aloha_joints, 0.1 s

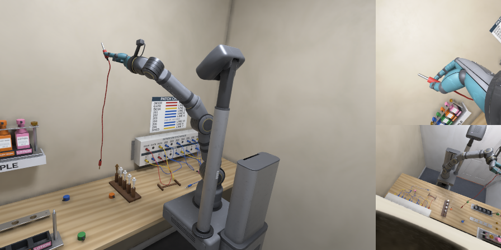R joints -61 11 14 45 105 -61 -29, 358 388 784, 59 79 15, 81 -58 -10, 2, tips 14 30 105, 13 51 106, 6 38 53. Torso joints 579. Base. Camera -507 748 777, 69 -67 -26, -67 -73 11
[-1.064, 0.193, 0.252, 0.777, 1.824, -1.067, -0.498, 0.03, 0.014, 0.030, 0.105, 0.013, 0.051, 0.106, 0.006, 0.038, 0.053, 0.579, 0.000, 0.000, 0.000]

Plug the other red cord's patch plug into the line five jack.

[-1.065, 0.195, 0.252, 0.774, 1.823, -1.068, -0.499, 0.00, 0.014, 0.037, 0.102, 0.014, 0.043, 0.103, 0.006, 0.038, 0.053, 0.579, -0.002, -0.063, 0.000]
